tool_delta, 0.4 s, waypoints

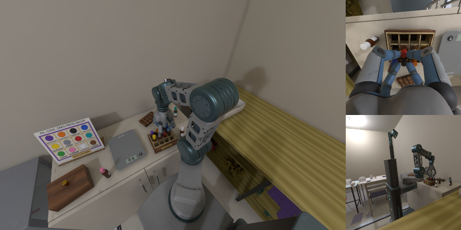R -51 582 466, 0 100 0, -96 0 29, 29, tips 0 -24 158, 24 0 157, 0 24 157, -24 0 157. Base. Camera 711, 0 71 70, 100 0 0

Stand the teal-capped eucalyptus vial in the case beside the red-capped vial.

R346499494500500500502t500499500i501500500m500501500r499500500 B500500500
